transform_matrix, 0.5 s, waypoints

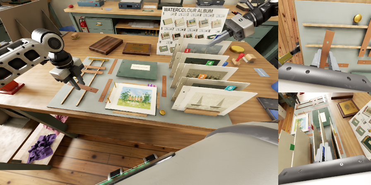R 437 -507 210, 33 62 -71, 88 -47 0, 3. L 511 132 79, 0 0 -100, 78 -63 0, 23. Base. Head -20 52. Camera 111 -26 433, 58 -21 -79, -34 -94 0
right matrix: 0.331 0.885 0.329 0.437 0.627 -0.466 0.624 -0.507 0.706 -0.001 -0.709 0.210; gripper: 0.003
left matrix: 0.629 0.778 0.000 0.511 0.778 -0.629 0.000 0.132 0.000 0.000 -1.000 0.079; gripper: 0.023
base: 0.000 0.000 0.000
head: -0.350 0.907

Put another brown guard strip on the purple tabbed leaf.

right matrix: 0.329 0.885 0.328 0.467 0.626 -0.465 0.627 -0.449 0.707 -0.001 -0.707 0.298; gripper: 0.000
left matrix: 0.944 0.329 0.000 0.494 0.329 -0.944 0.001 0.083 0.000 -0.001 -1.000 0.089; gripper: 0.000
